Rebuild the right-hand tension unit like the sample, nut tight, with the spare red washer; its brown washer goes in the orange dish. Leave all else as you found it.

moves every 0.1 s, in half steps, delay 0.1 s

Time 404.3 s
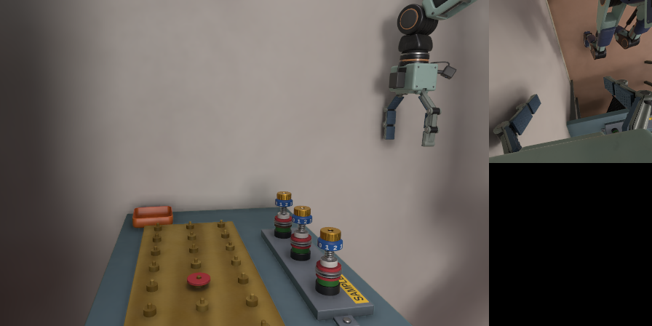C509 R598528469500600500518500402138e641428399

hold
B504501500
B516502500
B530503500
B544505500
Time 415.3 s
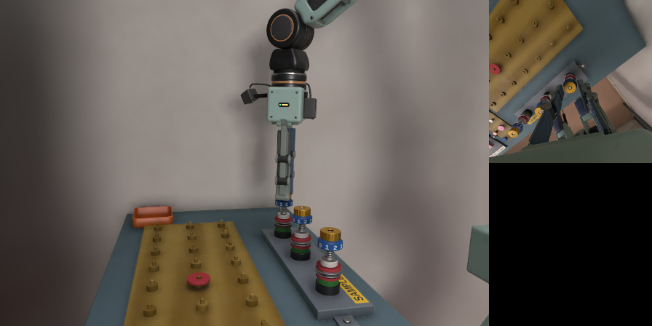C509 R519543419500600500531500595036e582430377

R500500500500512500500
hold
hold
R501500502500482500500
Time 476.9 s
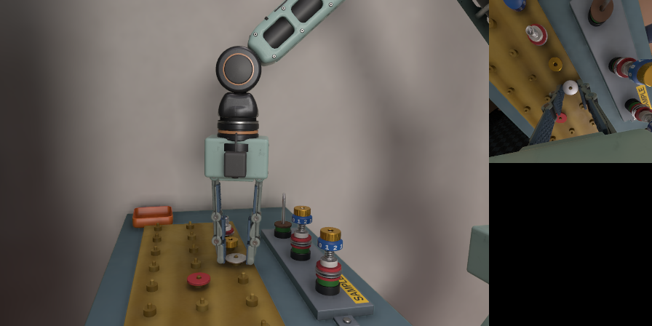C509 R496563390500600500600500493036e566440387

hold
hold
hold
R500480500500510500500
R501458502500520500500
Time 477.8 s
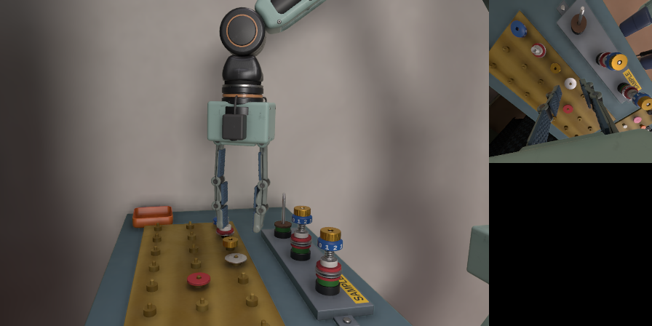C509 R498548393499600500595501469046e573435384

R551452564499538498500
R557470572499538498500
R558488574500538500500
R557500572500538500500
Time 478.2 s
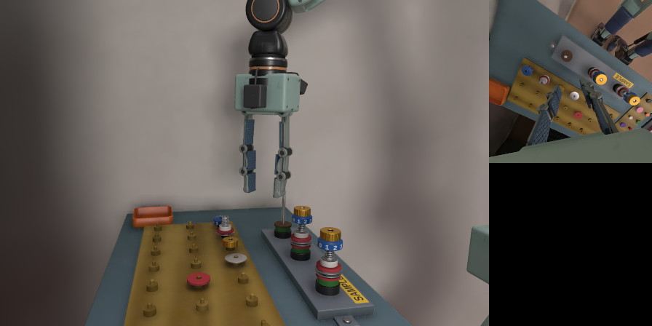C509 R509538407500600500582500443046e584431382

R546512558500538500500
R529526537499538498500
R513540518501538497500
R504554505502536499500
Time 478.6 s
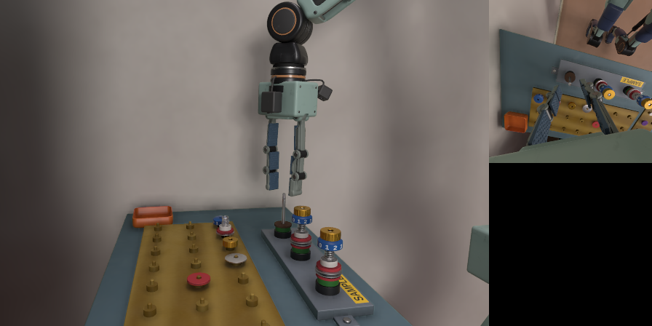C509 R518542418500600500562500421046e587430383

R500560500500530500500
R500560500500522500500
R498548501500512500500
R500536500
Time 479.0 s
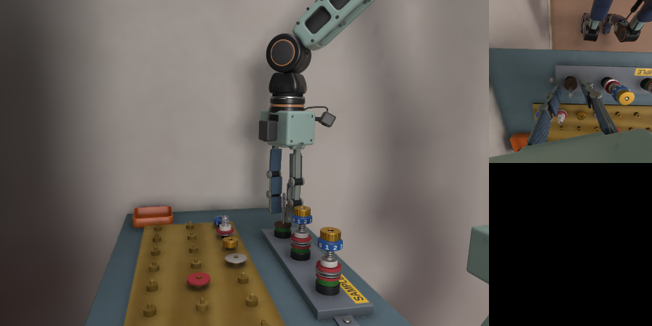C509 R518555419500600500544500410046e582432386

R500516500
R502504499
hold
R500500500502500499481
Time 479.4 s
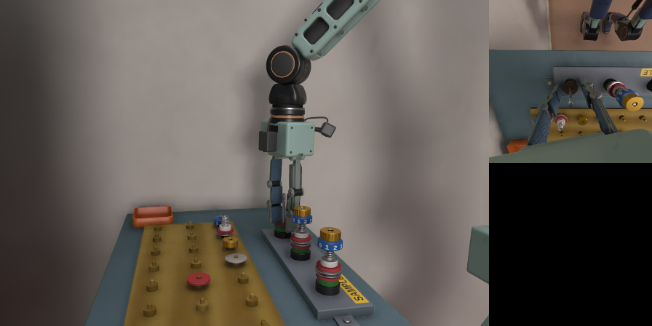C509 R519558418500600500544500410046e579434388

hold
hold
hold
hold
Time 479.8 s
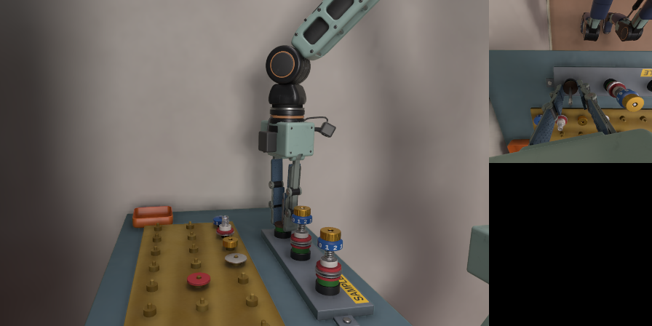C509 R519558419501600500544500410032e579434387

hold
R500486500
R500472500
R500462500
R500460500
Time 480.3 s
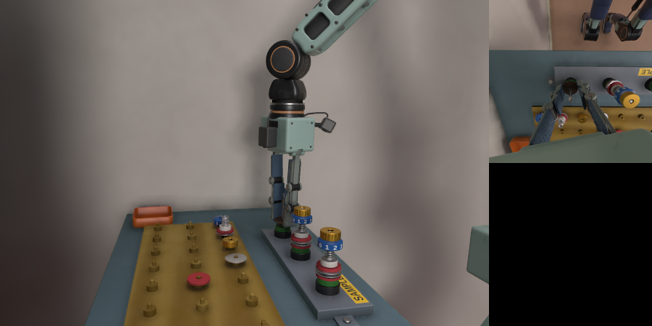C509 R519555419500600500544500410031e581433386

R500466500498500501500
R500478500
hold
R499498498
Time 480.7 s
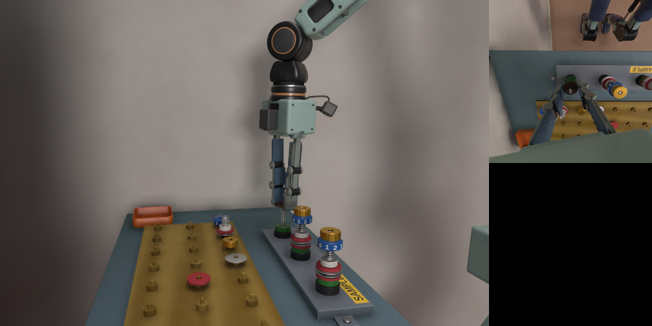C509 R519549419500600500544500410031e584431384

hold
hold
hold
R500482500
R500464500
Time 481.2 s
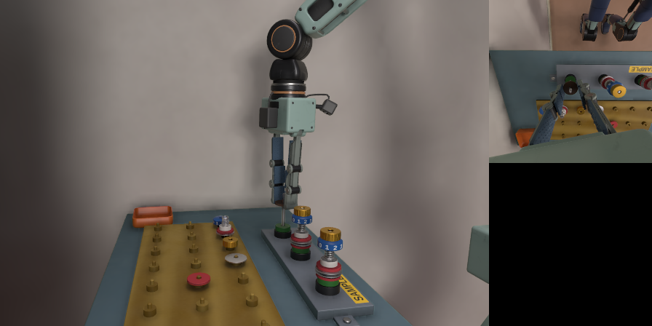C509 R518548419500600500544500410031e584431384

R500458500
R493462503500502500500
R461474516501508502500
R428488530501518502500
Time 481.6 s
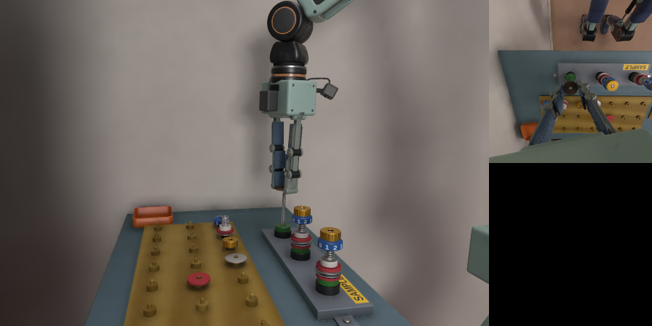C509 R518539419500600500543500410031e587430382

R413496535500528504500
R415500536501534506500
R417500535502536508500
R414500537503538510500
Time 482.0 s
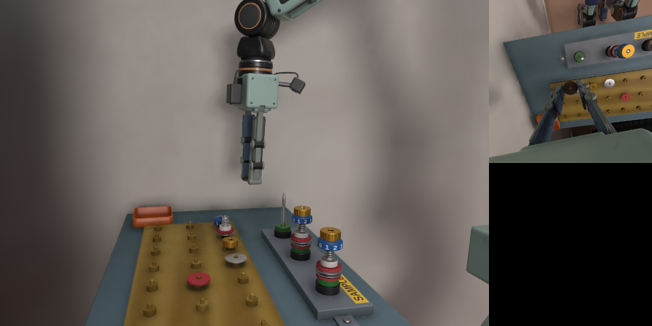C509 R501538426498600500525501403031e575436388

R413500535503538510500
R415500536502536508500
R415502536502536508500
R415502536500538509500
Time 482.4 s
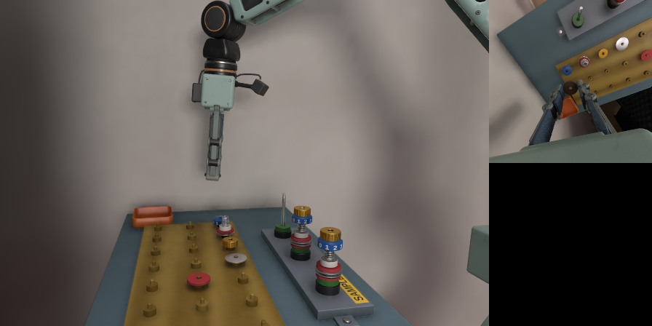C509 R482538434493600502497502400031e562445393

R414506534501538511500
R416516534502536508500
R420528532502536508500
R426542531502536508500
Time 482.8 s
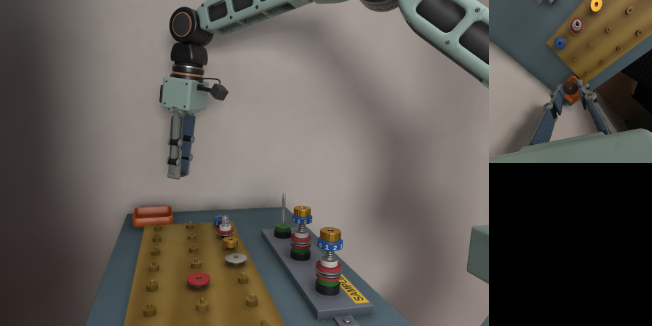C509 R463539442489599505468501405031e548459397

R443556525502530508500
R461564516503522505500
R479552508502512504500
R493536503
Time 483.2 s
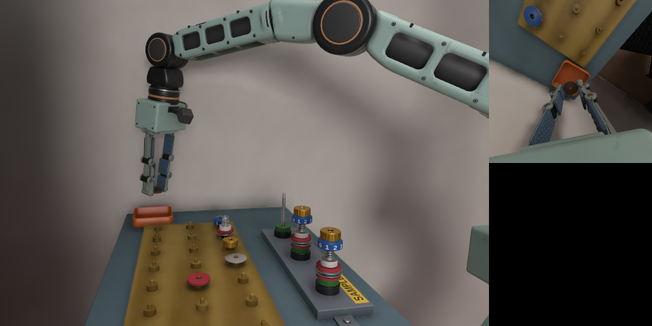C509 R450551447487599509447500415031e538476400

R501516502
R502504499
hold
hold
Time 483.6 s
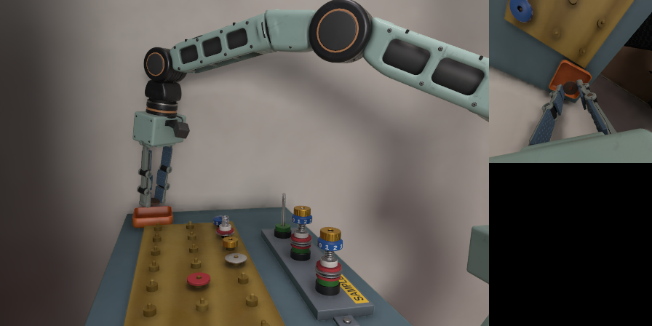C509 R450556447486599509446500416031e537477400

hold
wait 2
R500512500
R500526500
R500534500
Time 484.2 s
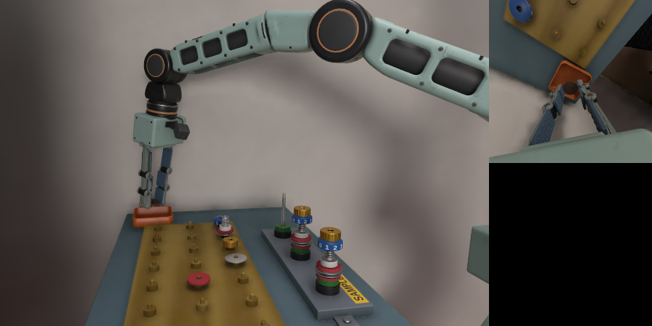C509 R450558447486599509446500416031e537477400

R500532500
R500526500
R500520500
R502512499
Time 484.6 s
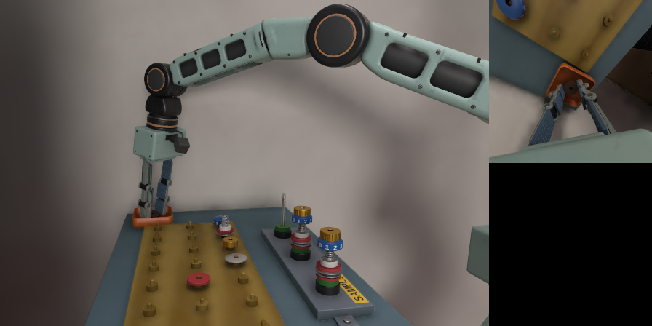C509 R450563447486599509446500416031e536479401

hold
R500500500
hold
R500500500501500502510
R500500500501500502506
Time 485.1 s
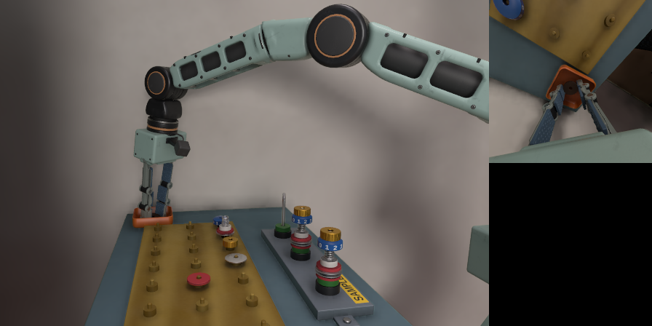C509 R450565447486599509446500416031e536479401

hold
R500502500
hold
hold
R500482500
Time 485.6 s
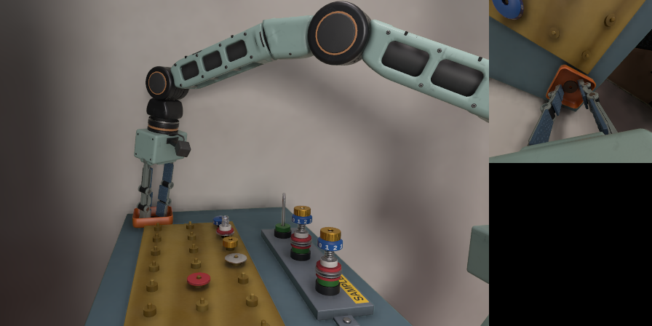C509 R450565447485598510446500416038e536478400

R500464500499498498500
R500452500499494498500
R502456495499490498510
R514464469500482496500
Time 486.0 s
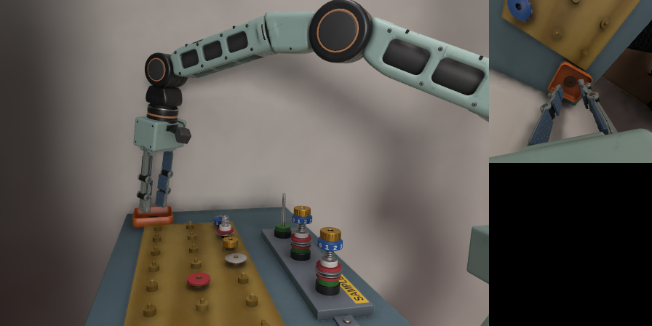C509 R450557447486599509448500414038e537477400

R526478439499478494500
R535490416499476494500
R541496409499476494500
R542498407499476494500e535440466
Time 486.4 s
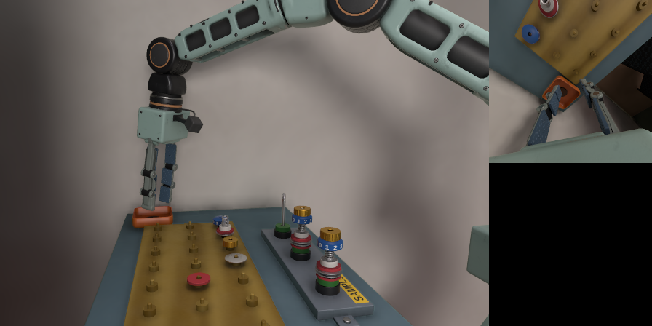C509 R456553433488599506464502407048e541466395

R541500405497476493500
R541500405497474493500
R540500408499476494500
R543500404498476492500
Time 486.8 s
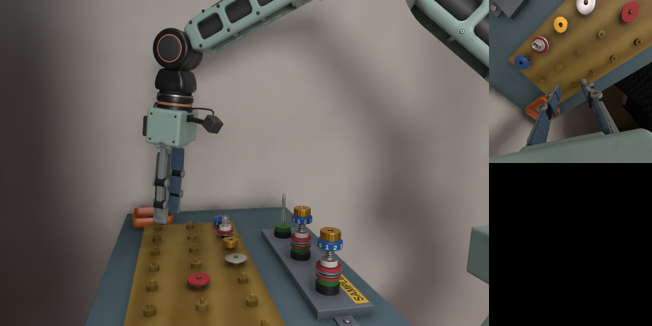C509 R464553415491600504480502402048e549454387

R541500405498476492500
R540500408498476492500
R542500407497474493500
R542502407497474495500
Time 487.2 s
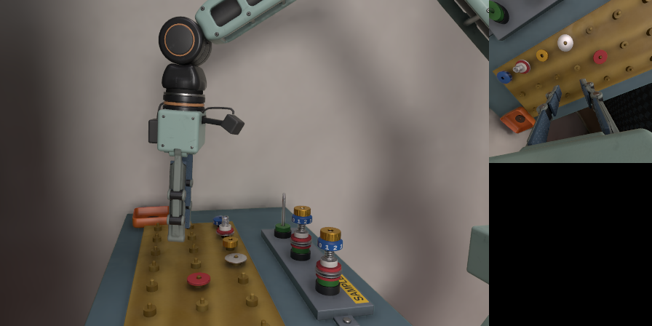C509 R474553391496600502501502400048e555446379

R536504414499478494500
R529512431499482494500
R521522452497486495500
R511524477
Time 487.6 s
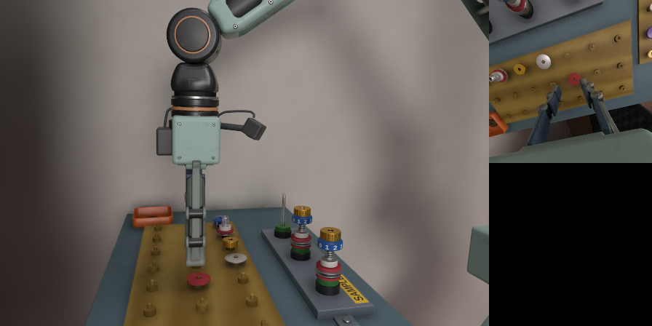C509 R482555374499600501517501401048e559442373

R501524493
R500516500
R501506502500500500500
hold
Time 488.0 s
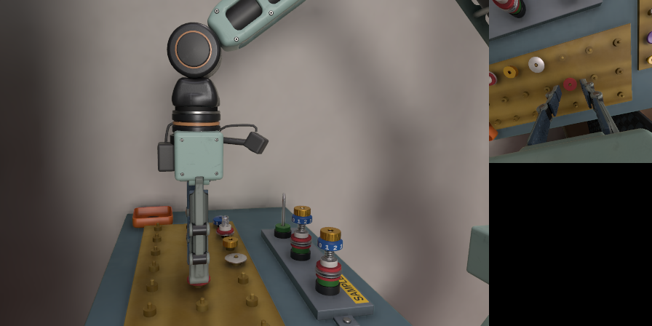C509 R482559372500600500519500402048e557443373

hold
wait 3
R500508500
R503516501
R503520501
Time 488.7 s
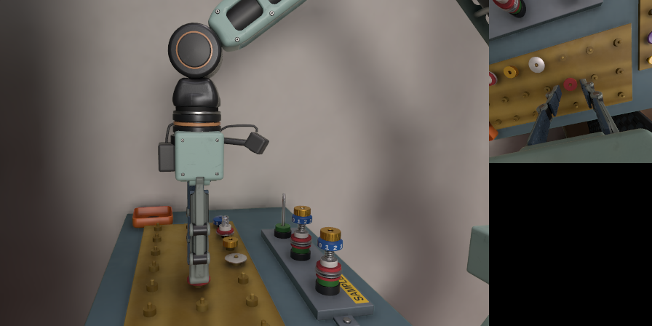C509 R482560372500600500519500402048e557444373

R503516501
hold
hold
R500500500500500500480
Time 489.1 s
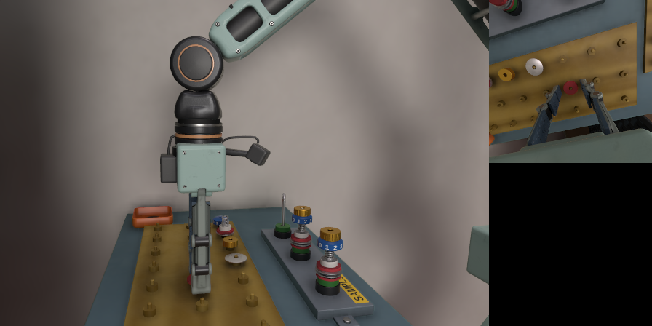C509 R483563372500600500519500402048e556444373

hold
hold
hold
hold
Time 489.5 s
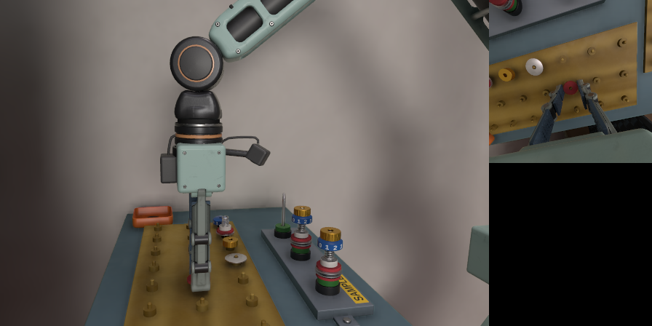C509 R483563372500600500519500402033e556444373

hold
hold
hold
R500480500500492500500
R501456502500482500500
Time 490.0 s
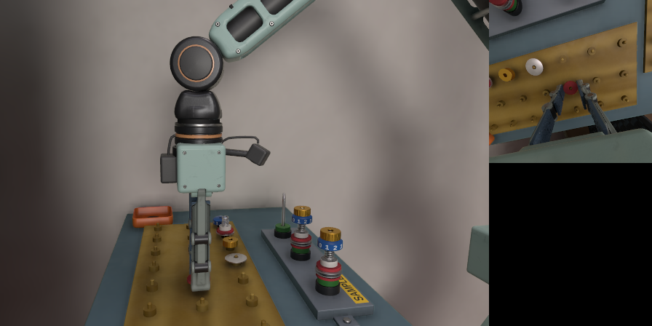C509 R483563372500600500520500402032e556444373

R507430510500474500500
R517418521500468500500
R531420541500466500500
R546432558499466498500
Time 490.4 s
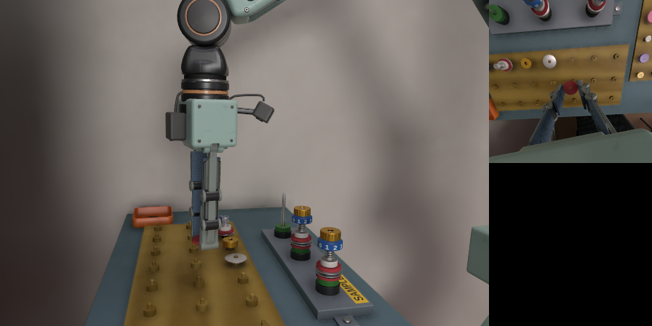C509 R486547376499600500540501408032e564439374

R554454572499464498500
R560472580501464497500
R564486582502464499500
R565496584502464499500
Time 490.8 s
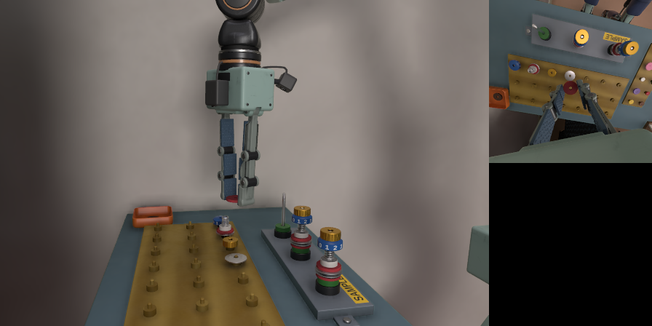C509 R498538392500600500563500423032e576433378

R565500584502464499500
R563500585501466497500
R562504583501466497500
R558512574500466500500
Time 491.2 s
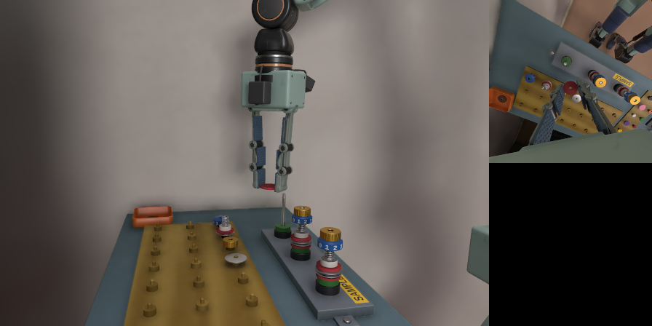C509 R512537411500600500582500442032e585430381

R535518545500470500500
R511518513502480499500
R500514500502488499500
R499506498502496499500
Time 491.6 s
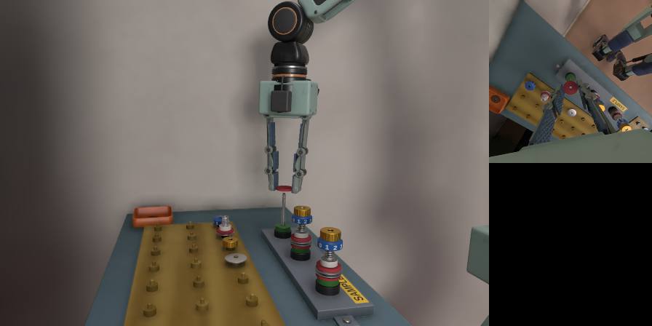C509 R519541419500600500591500459032e588430383

hold
hold
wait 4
R498502501
R498504501
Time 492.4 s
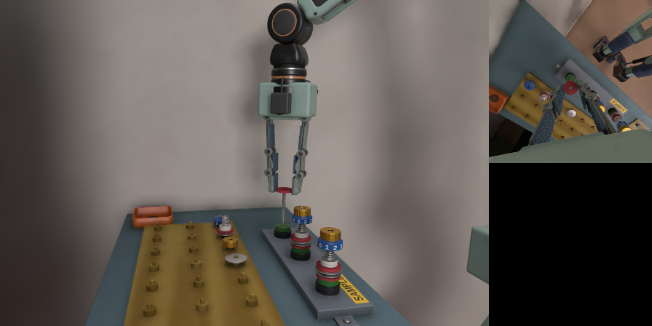C509 R519541419500600500591500459032e587430383

R500506500
hold
R500502500
R500502500
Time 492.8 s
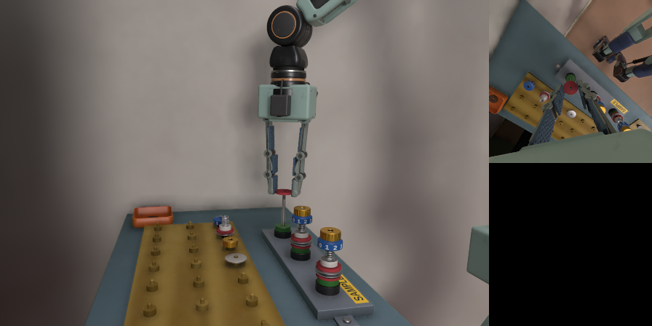C509 R518542419500600500591500459032e587430383

R500504500
R500506500
R500506500
hold
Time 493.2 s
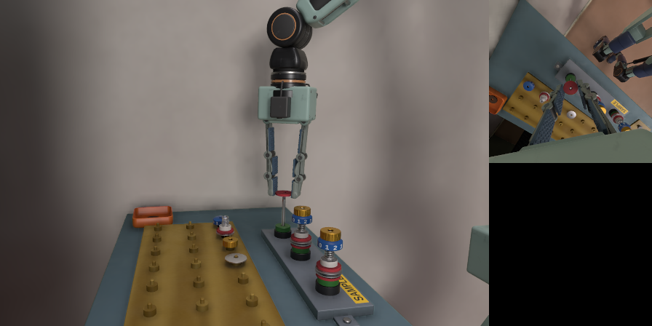C509 R518543419500600500591500459032e587430384

hold
R500500500
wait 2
R500514500
R501528502
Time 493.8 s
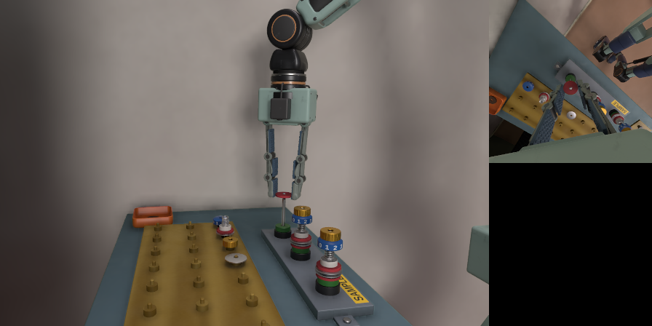C509 R518544419500600500591500459032e586431384

R501536502
R500540500
R500542500
R500540500
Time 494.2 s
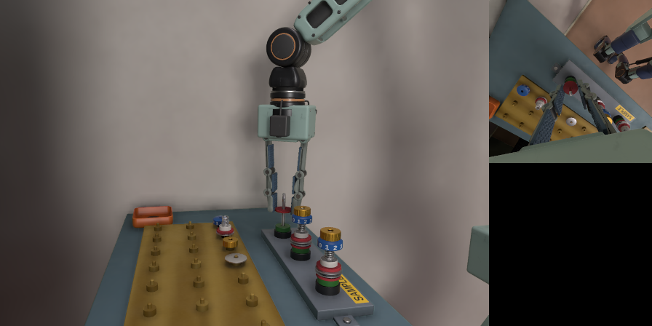C509 R518552419500600500591500459032e583432386

R500532500
R500520500
R500510500
R500502500
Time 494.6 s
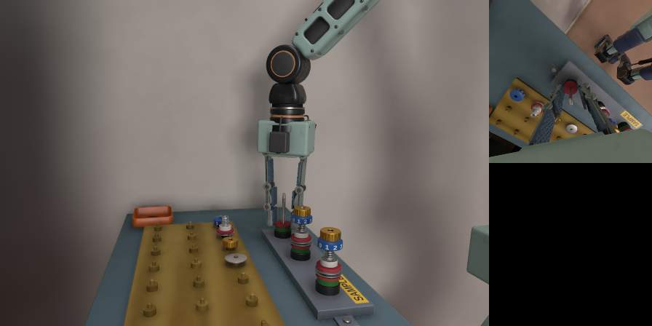C509 R519558419500600500591500459032e580434388

hold
hold
R500500500500500500512
hold
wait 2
